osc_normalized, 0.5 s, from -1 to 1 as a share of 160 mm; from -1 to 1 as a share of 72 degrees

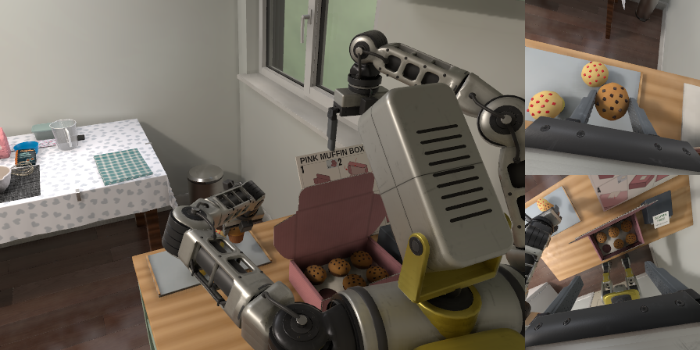R 440 -36 1327, 0 0 -100, 0 -100 0, 110. L 646 211 983, 52 10 -85, 18 -98 0, 55. Base. Camera -343 373 1711, 85 -21 -48, -23 -97 0

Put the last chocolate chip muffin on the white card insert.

[0.000, 0.000, 0.000, 0.000, 0.000, 0.000, -1.00, -0.716, 0.113, 0.103, 0.000, -0.002, -0.001, 0.07, 0.000, 0.000, 0.000]
